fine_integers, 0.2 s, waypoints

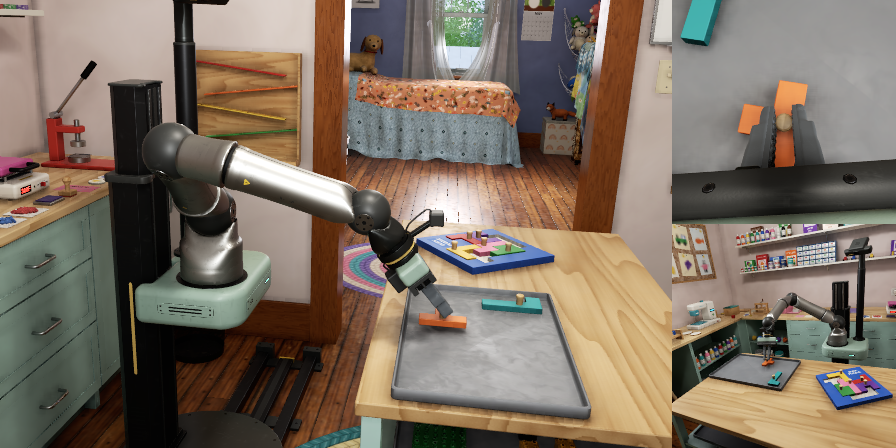R 575 -312 47, 61 16 -78, 26 -97 0, 13. Base. Camera 564 -1468 524, -15 95 -28, 99 16 3
57550,-31203,4699,-28561,-3756,-10156,1275,0,0,0

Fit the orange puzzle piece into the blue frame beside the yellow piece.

57818,-30152,7240,-28659,-3591,-10154,0,0,14,0
